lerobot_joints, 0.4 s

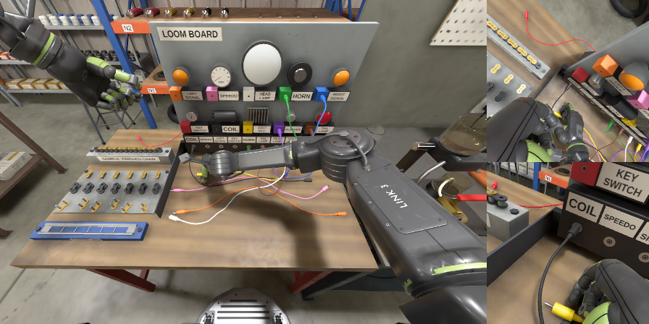R joints 83 1 -111 77 -136 43 -75, 529 160 0, -4 39 -92, 99 12 1, 11, tips 17 28 106, 17 65 108, 6 43 74, -10 40 66, -21 40 60. L joints 112 65 -82 101 -69 81 -65, 478 221 353, 9 -88 -46, -49 -44 75, 11, tips 18 -28 106, 17 -65 108, 7 -44 74, -10 -40 66, -22 -39 59. Torso joints 431. Base. Head 0 47. Camera 103 3 539, 68 0 -73, 0 -100 0
{"right_j1.pos": 83.4, "right_j2.pos": 0.8, "right_j3.pos": -111.1, "right_j4.pos": 76.8, "right_j5.pos": -135.9, "right_j6.pos": 42.6, "right_j7.pos": -74.9, "right_grip.pos": 11, "right_thumb_x.pos": 17.3, "right_thumb_y.pos": 28.5, "right_thumb_z.pos": 106.2, "right_index_x.pos": 17.5, "right_index_y.pos": 65.2, "right_index_z.pos": 107.5, "right_middle_x.pos": 6.3, "right_middle_y.pos": 43.4, "right_middle_z.pos": 74.1, "right_ring_x.pos": -10.1, "right_ring_y.pos": 40.3, "right_ring_z.pos": 66.1, "right_little_x.pos": -21.0, "right_little_y.pos": 39.6, "right_little_z.pos": 59.6, "left_j1.pos": 111.6, "left_j2.pos": 65.4, "left_j3.pos": -81.8, "left_j4.pos": 101.0, "left_j5.pos": -68.8, "left_j6.pos": 80.8, "left_j7.pos": -65.2, "left_grip.pos": 12, "left_thumb_x.pos": 17.5, "left_thumb_y.pos": -28.2, "left_thumb_z.pos": 106.3, "left_index_x.pos": 17.5, "left_index_y.pos": -65.1, "left_index_z.pos": 107.6, "left_middle_x.pos": 6.6, "left_middle_y.pos": -43.7, "left_middle_z.pos": 74.0, "left_ring_x.pos": -9.8, "left_ring_y.pos": -40.4, "left_ring_z.pos": 65.9, "left_little_x.pos": -21.6, "left_little_y.pos": -38.6, "left_little_z.pos": 59.4, "t1.pos": 430.6, "forward.pos": 0.0, "left.pos": 0.0, "turn_left.pos": 0.0, "pan.pos": 0.0, "tilt.pos": 47.1}

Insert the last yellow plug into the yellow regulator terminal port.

{"right_j1.pos": 82.8, "right_j2.pos": 0.5, "right_j3.pos": -111.3, "right_j4.pos": 76.0, "right_j5.pos": -136.3, "right_j6.pos": 42.2, "right_j7.pos": -74.9, "right_grip.pos": 12, "right_thumb_x.pos": 17.3, "right_thumb_y.pos": 28.3, "right_thumb_z.pos": 106.3, "right_index_x.pos": 17.0, "right_index_y.pos": 65.1, "right_index_z.pos": 107.3, "right_middle_x.pos": 6.2, "right_middle_y.pos": 43.5, "right_middle_z.pos": 74.3, "right_ring_x.pos": -10.2, "right_ring_y.pos": 39.7, "right_ring_z.pos": 66.1, "right_little_x.pos": -20.6, "right_little_y.pos": 39.6, "right_little_z.pos": 59.7, "left_j1.pos": 111.6, "left_j2.pos": 65.4, "left_j3.pos": -81.8, "left_j4.pos": 100.8, "left_j5.pos": -68.8, "left_j6.pos": 80.8, "left_j7.pos": -65.3, "left_grip.pos": 12, "left_thumb_x.pos": 17.6, "left_thumb_y.pos": -28.0, "left_thumb_z.pos": 106.4, "left_index_x.pos": 17.2, "left_index_y.pos": -65.4, "left_index_z.pos": 107.6, "left_middle_x.pos": 6.6, "left_middle_y.pos": -43.7, "left_middle_z.pos": 74.1, "left_ring_x.pos": -9.8, "left_ring_y.pos": -40.4, "left_ring_z.pos": 65.7, "left_little_x.pos": -21.2, "left_little_y.pos": -38.9, "left_little_z.pos": 59.5, "t1.pos": 430.5, "forward.pos": 0.1, "left.pos": 0.0, "turn_left.pos": 0.0, "pan.pos": 0.1, "tilt.pos": 47.1}
